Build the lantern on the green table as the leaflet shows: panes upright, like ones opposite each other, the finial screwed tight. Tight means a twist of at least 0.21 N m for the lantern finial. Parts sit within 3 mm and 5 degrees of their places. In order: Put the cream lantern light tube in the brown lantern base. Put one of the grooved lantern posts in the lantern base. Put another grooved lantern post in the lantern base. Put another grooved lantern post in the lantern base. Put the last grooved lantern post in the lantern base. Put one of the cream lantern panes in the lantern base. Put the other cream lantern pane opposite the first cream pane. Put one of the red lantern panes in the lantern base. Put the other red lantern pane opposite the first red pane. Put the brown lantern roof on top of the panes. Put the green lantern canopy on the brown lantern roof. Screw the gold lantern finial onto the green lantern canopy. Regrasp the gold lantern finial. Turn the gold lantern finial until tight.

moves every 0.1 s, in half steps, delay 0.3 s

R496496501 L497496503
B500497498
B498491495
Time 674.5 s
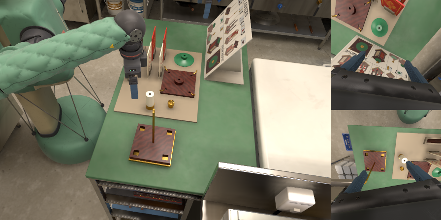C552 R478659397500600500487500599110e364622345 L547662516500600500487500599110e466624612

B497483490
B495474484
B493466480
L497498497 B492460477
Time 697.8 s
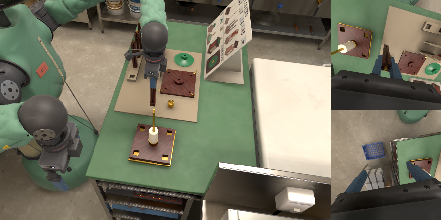C552 R444659322500600500507500600110e321622294 L496680413499600501514499599019e477629538

L538494397e492524371
L526494394e485524367
L510494395e477524369
L492494398e471522375
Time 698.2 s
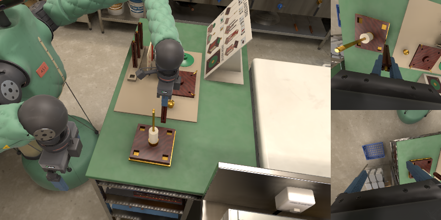C552 R443659322500600500507500600110e321622295 L506679392499600501515499599019e477631515

L483506415e474524395
L483518436499502498500e479528418
L490524466e490528447
L494526487e497528470
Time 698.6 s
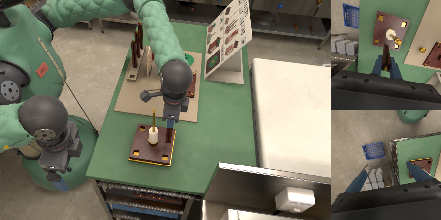C552 R444659322500600500507500600110e321622295 L510678369499600501514499599019e473634490

L498520501e501522481
L499508502
hold
L496498501
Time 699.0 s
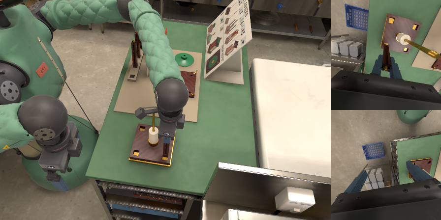C552 R443659322500600500507500600110e321621295 L507684359500600501515499599019e471637481

hold
hold
L497498503
L496500501
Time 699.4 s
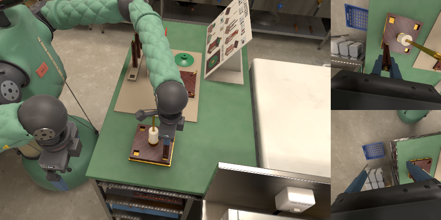C552 R443659322500600500507500600110e321622295 L507685359500600501515499599019e471638481

L496500501
hold
L497498503
hold
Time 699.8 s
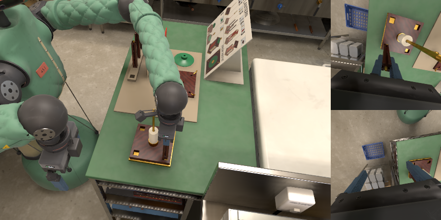C552 R443659322500600500507500600110e321622295 L507686359500600501515499599019e471638481

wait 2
L497498503
L497500503
L497504503
L499506502
L499510502
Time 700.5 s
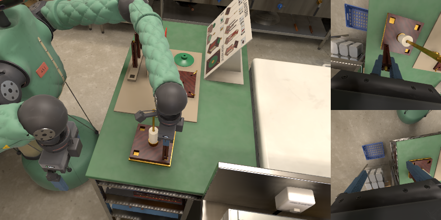C552 R443659322500600500507500600110e321622295 L507686359500600501515499599019e471639481

L497512503
L497514503
L497512503
L497506503
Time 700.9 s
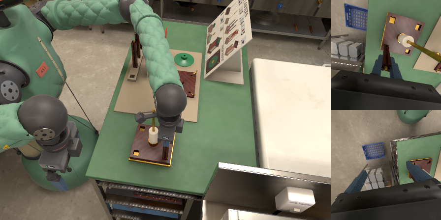C552 R443659322500600500507500600110e321622295 L507688359500600501515499599019e472640481

hold
hold
L499498502500500500521
hold
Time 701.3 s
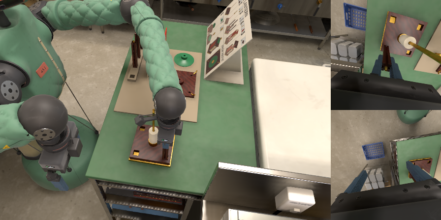C552 R443659322500600500507500600110e321622295 L507691359500600501515499599019e473641482

hold
hold
L497496503
hold
hold
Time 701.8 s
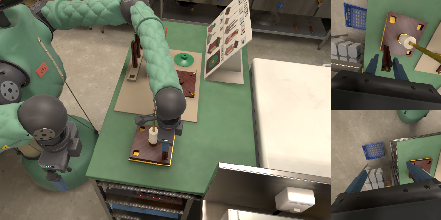C552 R443659322500600500507500600110e321622295 L507692359500600501515499599040e473641482

hold
hold
hold
hold
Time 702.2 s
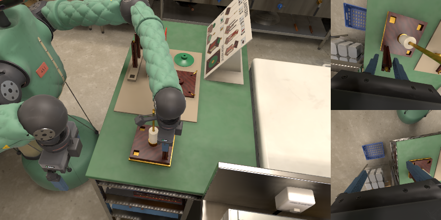C552 R443659322500600500507500600110e321622295 L507691359500600501515499599040e473641482

L499484502
L499468502
L497442503e485488477
L496424507e481478479
L499422530e488472502
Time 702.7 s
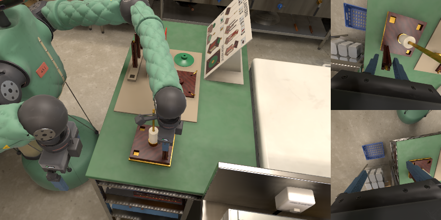C552 R444659322500600500507500600110e321622295 L507690359500600501515499599040e472641481

L500434556498500501510e502474533
L498458584e516482566
L493482600e523490583
L483492610e523492597
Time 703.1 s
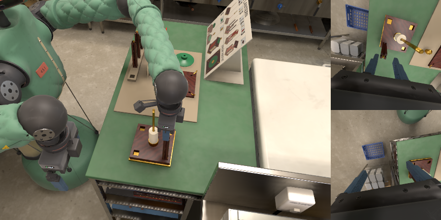C552 R443659322500600500507500600110e321622295 L507676363501600501515499599040e470634483

L475494610e519492599
L466496609e515494598
L464496607e511496597
L461496606502498501500e506498594
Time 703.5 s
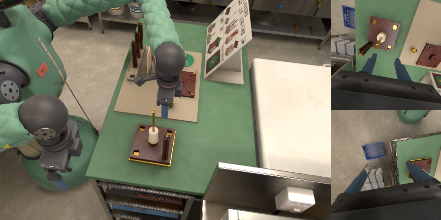C552 R444659322500600500507500600110e321622295 L505672383500600499515500599050e474629504

L462496608e502500596
L460496608e498502597
L461494606e493502594
L461494606e489502593
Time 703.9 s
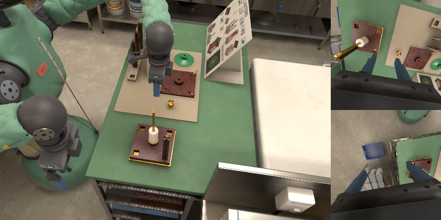C552 R443659322500600500507500600110e321622294 L498672406501600500515500599050e476626528

L460494608e485506596
L459496606e484508593
L460496604e482510591
L460496604e478512592
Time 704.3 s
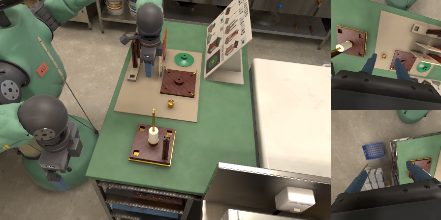C552 R443659322500600500507500600110e321622294 L490671428500600500515500599050e473625551

L461496606e472514594
L462494608500498500500e466514594
L461494606e463518593
L464496601e463520586
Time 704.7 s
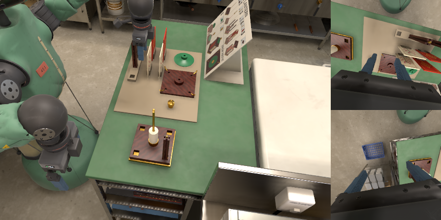C552 R443659322500600500507500600110e321622294 L482671450500600500515500599050e468626573

L465500592e465522577
L471512576e471524563
L479526554
L488532531
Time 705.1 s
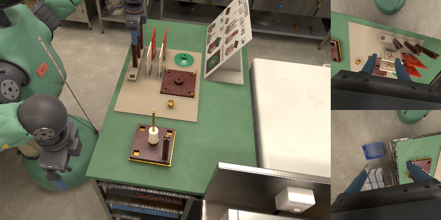C552 R443659322500600500507500600110e321622294 L474670472501600500514500599050e459629594

L496530514
L499520504
L499510502
hold
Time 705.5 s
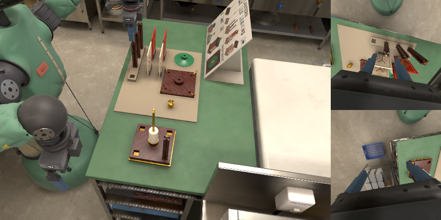C552 R443659322500600500507500600110e321623294 L471676482501600500514500599050e454634606

hold
hold
hold
L498506501
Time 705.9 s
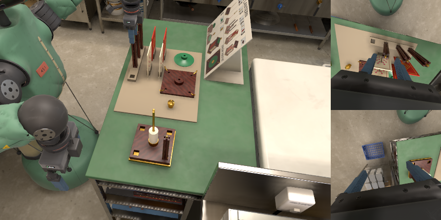C552 R444659322500600500507500600110e321623294 L471678482500600500514500599050e454635606

L496516501
L496530501
L499538502500500500482
L499544502e512520498
L499544502e510518499
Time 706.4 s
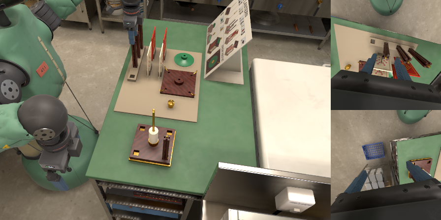C552 R443659322500600500507500600110e321622294 L471680482500600500514500599050e455636606

L499532502
L497522503
hold
hold
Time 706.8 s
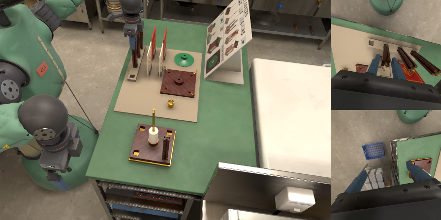C552 R444659322500600500507500600110e321622294 L471689482500600500514500599032e456640607

hold
L499498502500500500467
hold
hold
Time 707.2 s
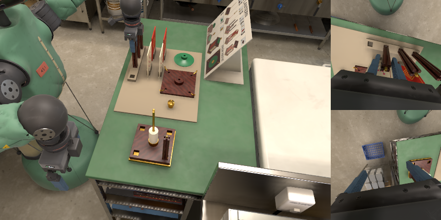C552 R443659322500600500507500600110e321623294 L471692482500600500514500599032e457641607

hold
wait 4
L498486501
L498470501
L498444501
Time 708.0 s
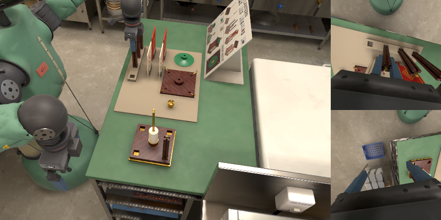C552 R443659322500600500507500600110e321622294 L471692482500600500514500599020e457641607

L498426494e496468487
L500428471e509462462
L501444441e525462436
L506472417e539470415
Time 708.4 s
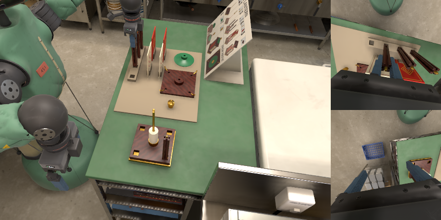C552 R444659322500600500507500600110e321623294 L471684481500600500514500599020e456639606

L508490402e546476403
L508500395e548482396
L505502394e545486392
L506500396e538488392
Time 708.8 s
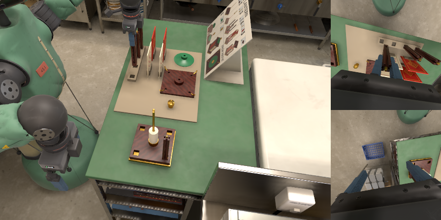C552 R443659322500600500507500600110e321623294 L472675467500600501514499599020e460631595

L505500394498502499500e535490389
L506500396e530494391
L505500394e527496387
L506500396e522500387
